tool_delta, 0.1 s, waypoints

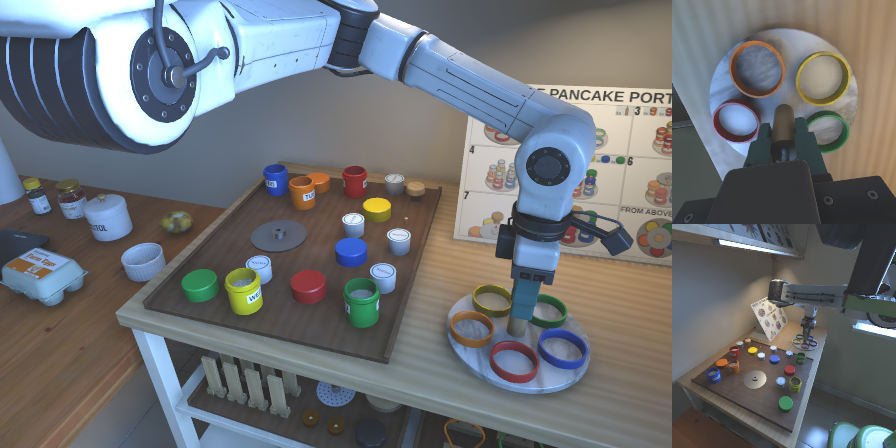R 239 458 497, 0 100 0, 34 0 94, 25. Base. Camera 531, -3 54 84, 100 5 0

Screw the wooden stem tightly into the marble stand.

R500500499500500500507 B500500500
